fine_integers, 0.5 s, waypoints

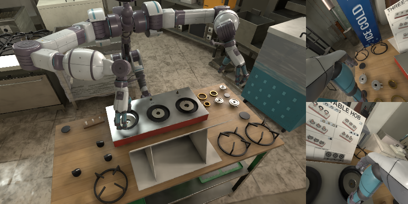R 721 -183 124, -5 3 -100, 86 -51 -6, 99, tips 21 -2 153, 34 116 155, 9 120 155. L 691 446 195, 0 0 -100, -96 -28 0, 117, tips 21 12 152, 33 -122 156, 9 -128 154. Base. Camera 1336 -237 817, -68 22 -70, 33 94 -2
72129,-18305,12423,-26796,-15329,468,9924,2099,-151,15343,3391,11587,15453,920,12039,15476,69104,44589,19541,25078,-18890,-32,11672,2123,1187,15244,3325,-12250,15587,915,-12801,15441,0,0,0

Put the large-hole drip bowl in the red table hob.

72149,-18319,12420,-26792,-15326,484,8468,2169,1219,15464,3347,10826,15519,877,11378,15513,68869,49658,15882,24861,-19266,5,11699,2160,1241,15225,3366,-12777,15455,910,-12788,15431,5,-4,0
